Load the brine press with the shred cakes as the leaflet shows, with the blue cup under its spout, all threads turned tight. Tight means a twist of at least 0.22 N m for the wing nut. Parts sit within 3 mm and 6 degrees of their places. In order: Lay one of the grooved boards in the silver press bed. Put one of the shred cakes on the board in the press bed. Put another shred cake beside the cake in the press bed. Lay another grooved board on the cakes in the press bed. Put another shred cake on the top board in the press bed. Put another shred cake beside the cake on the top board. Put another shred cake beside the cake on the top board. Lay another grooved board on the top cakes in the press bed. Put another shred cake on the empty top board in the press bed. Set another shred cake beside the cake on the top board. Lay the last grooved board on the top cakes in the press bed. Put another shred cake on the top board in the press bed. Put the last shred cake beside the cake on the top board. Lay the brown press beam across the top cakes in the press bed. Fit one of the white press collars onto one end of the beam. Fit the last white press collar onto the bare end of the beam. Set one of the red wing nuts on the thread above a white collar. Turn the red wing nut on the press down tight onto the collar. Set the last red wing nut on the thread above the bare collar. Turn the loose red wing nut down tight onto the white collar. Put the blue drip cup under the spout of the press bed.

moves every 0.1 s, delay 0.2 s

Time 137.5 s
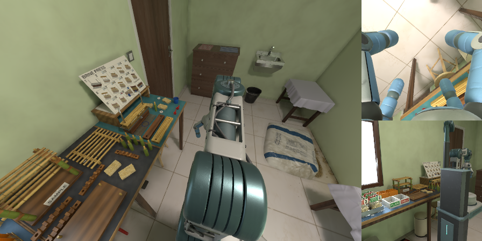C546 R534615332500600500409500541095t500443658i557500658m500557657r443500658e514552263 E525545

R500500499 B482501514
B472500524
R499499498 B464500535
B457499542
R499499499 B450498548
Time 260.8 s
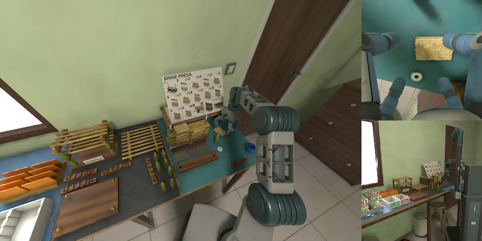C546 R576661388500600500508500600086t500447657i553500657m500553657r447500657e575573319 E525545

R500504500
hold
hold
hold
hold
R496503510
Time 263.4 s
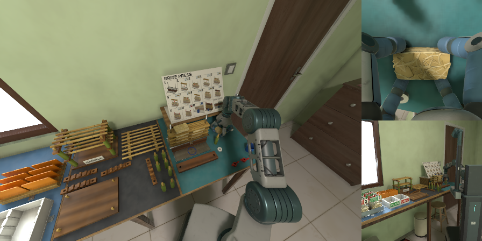C546 R573674395500600500508500600061t500460656i540500656m500540656r460500656e573582328 E525545

R501492499t500507499i489500497m500489497r512500497
R502483496t500504500i493500499m500493499r507500499
R506474486t500502501i496500500m500496500r504500500
R509467475t500501500i498500500m500498500r502500500
R513461466t500502500i498500500m500498500r502500500e513471464
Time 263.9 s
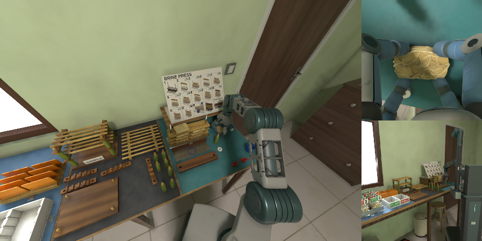C546 R574668392500600500508500600057t500461657i538500656m500537656r463500657e574577324 E525545

R514459461500499500500t500502500i498500500r502500500
R514459459500498500500t500502500m500497500r502500500
R508459459499496500500t500502500i497500500m500497500
R494461461499488500500i497500499m500497499r502500499
R479465464499480500500i497500499m500497499
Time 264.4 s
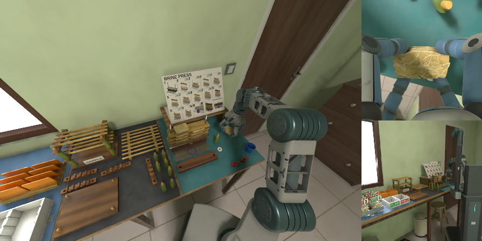C546 R580647373500600501505499600063t500459658i541500658m500541658r459500658e580562302 E525545

R462473471499472500500i497500499
R451481478498467500500t500502499m500497499
R445486482498464500500i497500499
R443487484499464500500
R443487484499464500500t500502500
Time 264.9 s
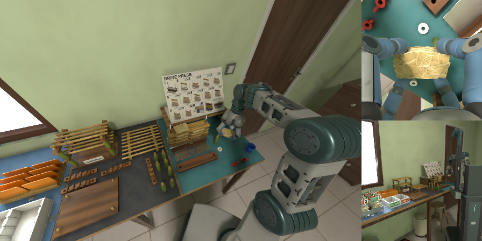C546 R560634358500600500455500589064t500459657i542500658m500542658r458500658e575555288 E525545

R444487487499465500500
R447485497500467501500
R452484508500471501500
R464483526499481500500
R475484541499490500500
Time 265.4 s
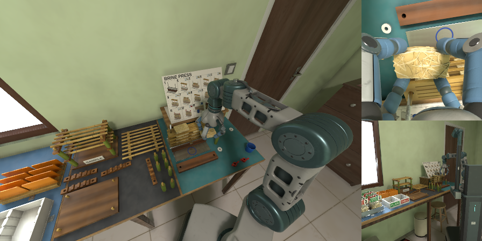C546 R532626354500600500411500546064t500458658i542500658m500542658r458500658e565555290 E525545

R485492545
R492501540
R497510527501500500500
R499516514
R500511504
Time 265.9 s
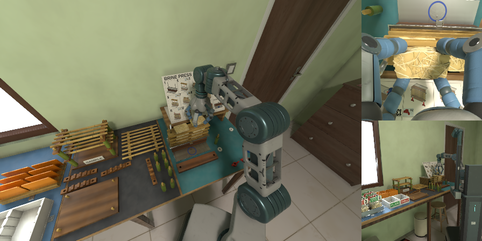C546 R523624373500600499407501537064t500458658i542500658m500542658r458500658e553562308 E525545

hold
hold
R501507500
R501513499
R500514499
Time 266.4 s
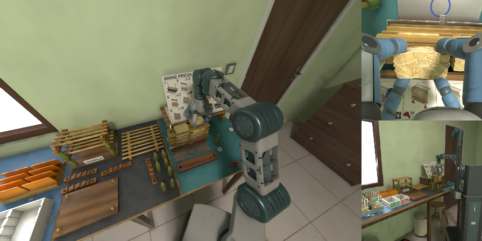C546 R523628375500600500407501537064t500458658i542500658m500542658r458500658e553563309 E525545

R500511499
R500507500
hold
hold
hold
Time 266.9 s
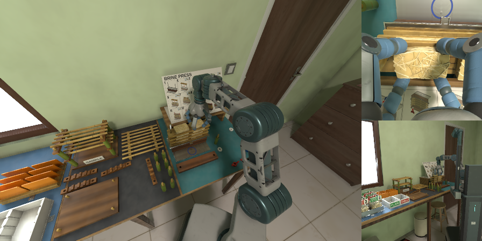C546 R523633374500600500407500537064t500458658i542500658m500542658r458500658e553563309 E525545

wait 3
Rt500501500i498500500m500498500r502500500
Rt500497500i503500500m500503500r497500500
Rt500492500i508500500m500508500r492500500
Rt500491499i509500499m500509499r491500499
Rt500492499i508500499m500508499r492500499
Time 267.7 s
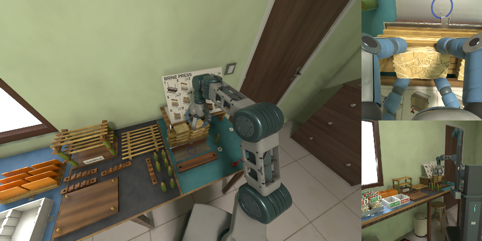C546 R523633374500600500407500537069t500456658i544500658m500544658r456500658e553563309 E525545

Ri504500500
Rt500499500m500502500r498500500
hold
Rm500499500r501500500
hold
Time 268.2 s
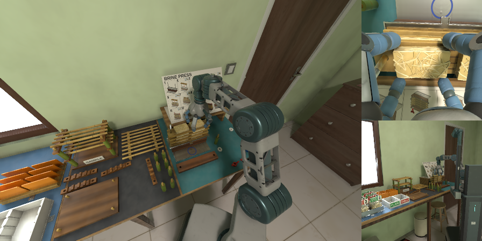C546 R523632374500600500407500537086t500447657i553500658m500553657r447500657e553563309 E525545

hold
hold
hold
hold
hold
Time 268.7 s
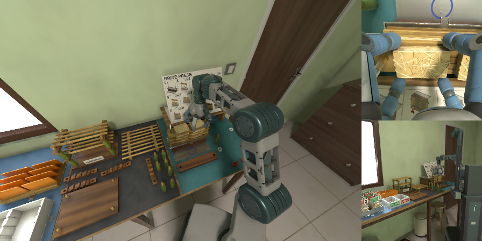C546 R523633374500600500407500537085t500448657i553500658m500552657r448500657e553563309 E525545

hold
R500491500t500498500i501500500m500502500r498500500
R501482497e503500497
R503481485
R506485471i501500500
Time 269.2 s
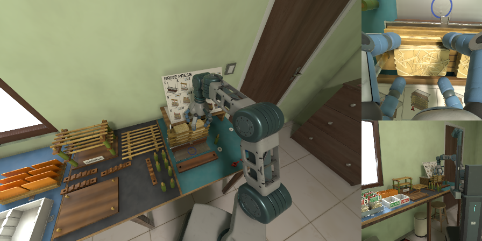C546 R523628373500600500407500537088t500446657i553500658m500553657r447500657e554563308 E525545

R507494457
R508503448500501500500
R508514447
R507524449
R505533453499501500500
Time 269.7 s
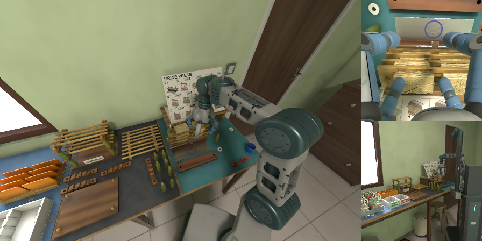C546 R527628352500600501407500538089t500446657i554500658m500554657r446500657e563555290 E525545

R503537457499502501500
R502539462499502501500
R502537466
R501529474499501500500
R501519482
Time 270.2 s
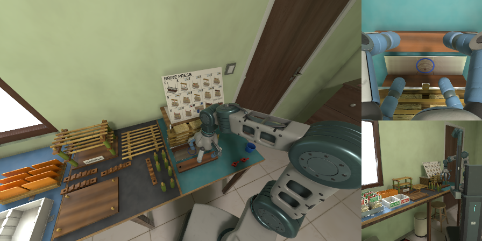C546 R529648329500600501408500540089t500446657i554500658m500554657r446500657e571553278 E525545

R501509492
R500502498
hold
R500500500
hold
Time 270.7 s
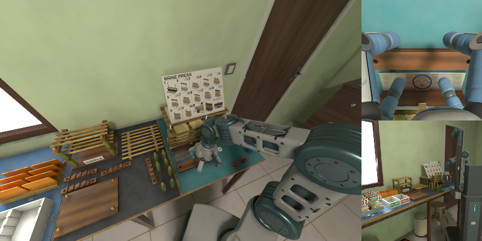C546 R529653325500600500409500541089t500446657i554500658m500554657r446500657e571553277 E525545

hold
R497508509
R493517517
R491525523
R492527522
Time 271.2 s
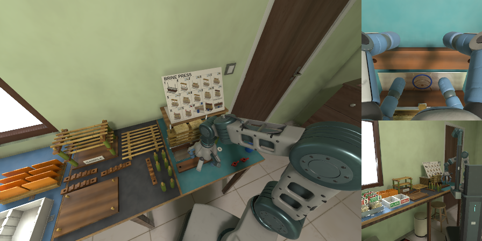C546 R528656328500600500409500541089t500446657i554500658m500554657r446500657e568554281 E525545

R495524514
R498520506
R500517501
R500516499
R499515500
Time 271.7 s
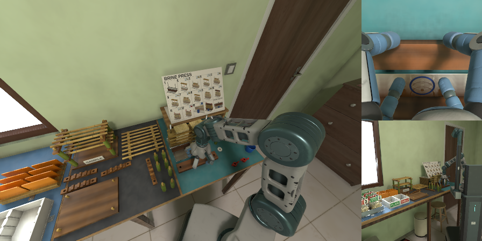C546 R525669335500600499409500541089t500446657i554500658m500554657r446500657e560558291 E525545

R500513500
R501508500
hold
R500500499
hold
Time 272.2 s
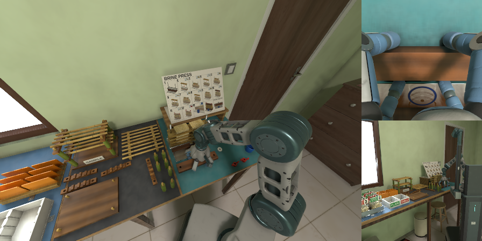C546 R525674335500600500409500541089t500446657i554500658m500554657r446500657e558559294 E525545

hold
hold
Rt500505500i495500500m500495500r505500500
hold
Rt500505500i495500500m500495500
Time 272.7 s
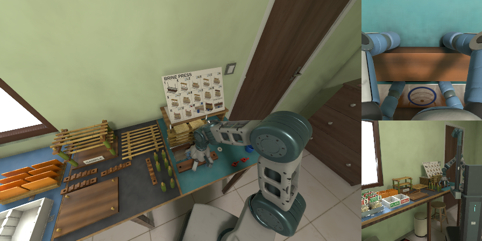C546 R525674334500600500409500541088t500447657i553500658m500553657r447500657e558559293 E525545

Rt500505500i495500500m500495500r505500500
Rt500505500i495500500m500495500r505500500
Rt500505500i495500500m500495500
Rt500499500i499500500m500501500r499500500
Rt500509498i485500496m500486497r514500497
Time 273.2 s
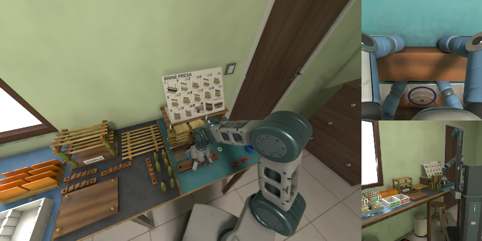C546 R525674334500600500409500541075t500454658i546500658m500548658r452500657e558559293 E525545

Rt500519494i471500490m500471491r529500491
Rt500526491i461500484m500460484r540500484
R500498500r538500485
R500488502
R498474505i464500485
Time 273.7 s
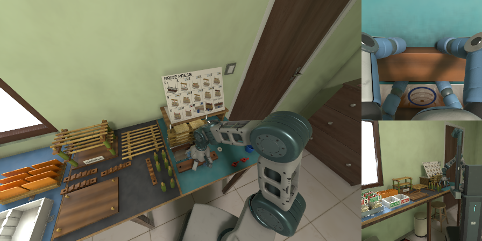C546 R525674334500600500409500541069t500457656i543500657m500545657r455500657e558559293 E525545

R496459510
R494446516
R493440520
R492440521
R492440521
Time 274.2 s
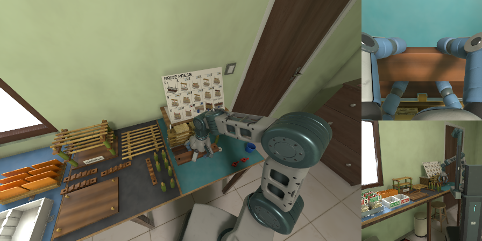C546 R523651341500600500409500541069t500457656i543500657m500545657r455500657e562555288 E525545

R492440522
R491441524
R490445527
R487454535
R484465542
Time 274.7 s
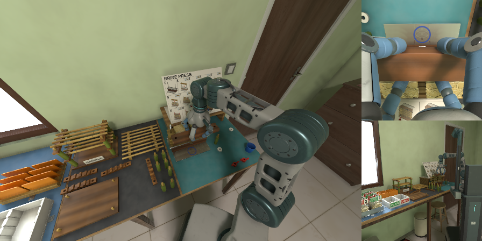C546 R518620353500600500409500541069t500457656i543500657m500545657r455500657e558555293 E525545

R485481538
R488493527
R495498515e493510516
hold
hold
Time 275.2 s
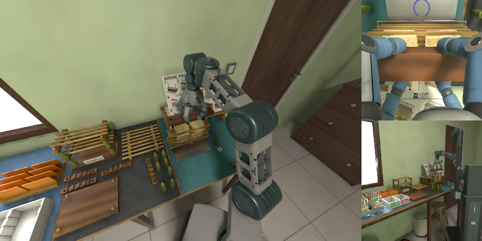C546 R512610369500600500409500541069t500457656i543500657m500545657r455500657e546562308 E525545

hold
hold
hold
hold
R500506501
R499513502500499500500i464501485m499462484r538501484
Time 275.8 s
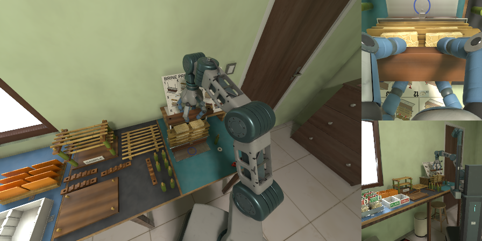C546 R512610369500600500409500541069t500457656i543500657m500545657r455500657e547562308 E525545

R499515502i464501485m499462484r538501484
R499512501i464501485m499462484r538501484
R500509500i464501485m499462484r538501484
R500506500i464501485m498462484r538501484
Ri464501485m498462484r538501484
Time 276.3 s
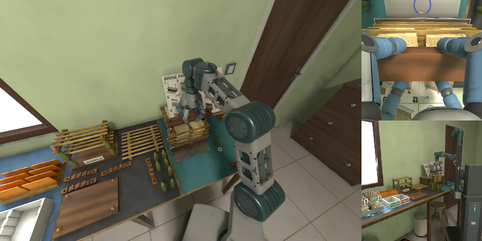C546 R512616370500600500408500540069t500457656i543500657m500545657r455500657e547562308 E525545

Ri464501485m498462484r538501484
Ri464501485m498462484r538501484
Ri464501485m498462484r538501484
Ri464501485m498462484r538501484
Ri464501485m498462484r538501484
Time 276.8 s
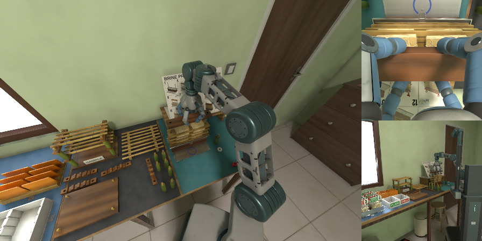C546 R512618370500600500408500540069t500457656i543500657m500545657r455500657e547562308 E525545

R500501500i464501485m498462484r538501484
R500508500i464501485m498462484r538501484e498497497
R500515499i464501485m498462484r538501484e498495496
R500518499i464501485m498462484r538501484e499496497
R501517500i464501485m498462484r538501484
R501513500i464501485m498462484r538501484
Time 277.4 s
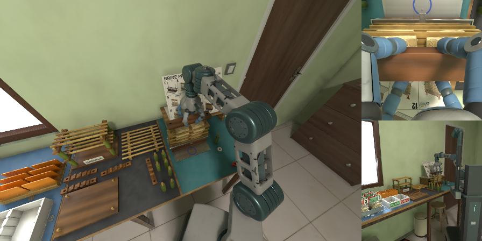C546 R512622370500600500408500540069t500457656i543500657m500545657r455500657e547561307 E525545

R500509500i464502485m498462484r538502484
R500504499i464502485m498462484r538502484
Ri464502485m498462484r538502484
Ri464502485m498462484r538502484
R500499500i464502485m498462484r538502484
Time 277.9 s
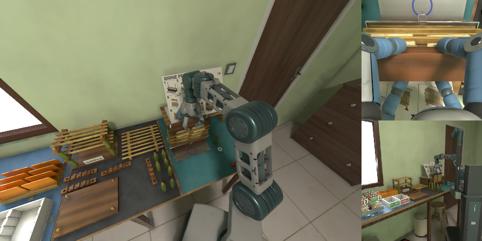C546 R512628370500600500408500540069t500457656i543500657m500545657r455500657e547561307 E525545

Ri464502485m498462484r538502484
R500500500t500517495i472501490m498471490r529501490
Rt500506499i490500498m499490498r510500498
Rt500499500i501500500m500501500r499500500
Rt500497500i503500500m500503500r497500500
